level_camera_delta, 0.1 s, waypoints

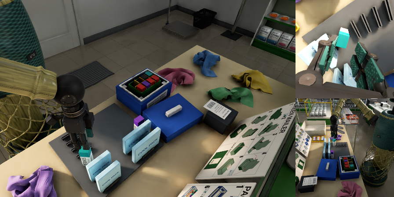R -190 594 397, 1 100 0, 4 0 100, 40. Base. Camera 756, 4 69 72, 100 -6 0

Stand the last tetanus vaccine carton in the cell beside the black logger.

R496508492499500501500 B500500500
